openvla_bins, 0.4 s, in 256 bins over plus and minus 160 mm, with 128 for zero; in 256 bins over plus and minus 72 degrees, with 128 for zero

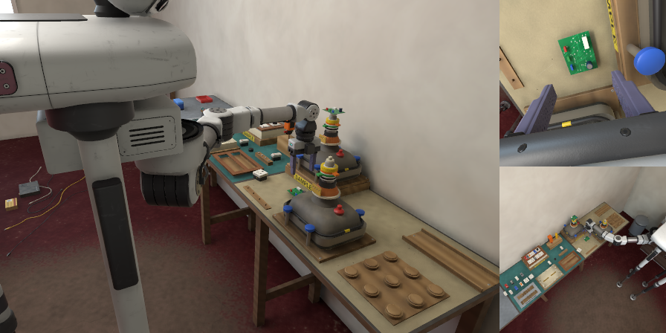R 197 10 1321, -1 91 41, 91 -16 37, 70. Base. Camera 1470, 2 -90 -43

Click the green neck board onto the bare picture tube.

124 159 147 128 124 126 163 128 128 128
